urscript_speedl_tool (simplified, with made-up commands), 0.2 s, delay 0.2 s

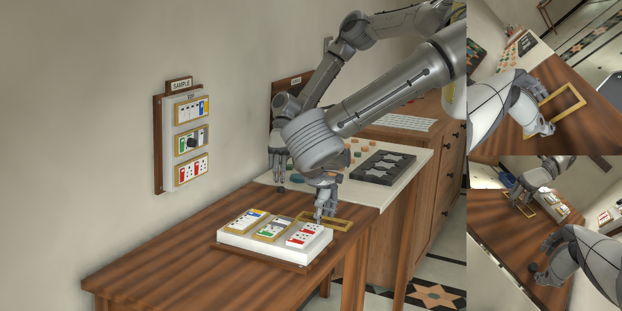R 168 588 1728, 0 100 0, -27 0 -96, 48, tips 13 19 134, 26 83 135, 7 83 135, -11 43 71. L 274 631 1496, 1 100 2, -50 2 -87, 56, tips 12 -8 134, 25 -80 136, 7 -80 136, -11 -44 71. Camera 647, 1 29 96, 100 -2 0

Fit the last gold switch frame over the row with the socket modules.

right: speedl(in_tool([0.000, 0.000, 0.000, 0.00, 0.00, 0.00]), a=5)
right: rq_move(137)
right: set_thumb([0.000, 0.000, 0.000])
right: set_index([0.000, 0.000, 0.000])
right: set_middle([0.000, 0.000, 0.000])
right: set_ring([0.000, 0.000, 0.000])
left: speedl(in_tool([0.000, 0.001, -0.034, 0.00, 0.00, 0.00]), a=5)
left: rq_move(159)
left: set_thumb([0.002, -0.045, 0.000])
left: set_index([-0.001, 0.005, -0.002])
left: set_middle([0.000, 0.021, -0.004])
left: set_ring([0.000, 0.001, -0.011])
